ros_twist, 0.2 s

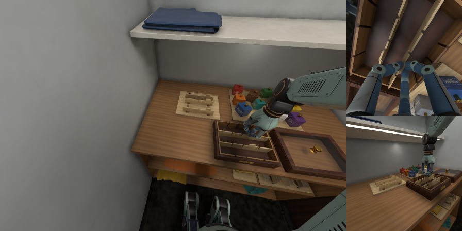R 405 -103 75, -2 1 -100, 100 -4 -2, 0, tips 0 -10 146, 6 4 145, -4 4 145. Base. Camera 64 222 565, 62 10 -78, 16 -99 0

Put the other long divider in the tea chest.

twist: {linear: {x: -0.001, y: 0.000, z: -0.024}, angular: {x: 0.03, y: 0.02, z: 0.00}}
gripper: {position: 0.021}
thumb: {thumb_x: 0.000, thumb_y: 0.000, thumb_z: 0.000}
index: {index_x: 0.000, index_y: 0.000, index_z: 0.000}
middle: {middle_x: 0.000, middle_y: 0.000, middle_z: 0.000}
cmd_vel: {linear: {x: 0.000, y: 0.000}, angular: {z: 0.00}}
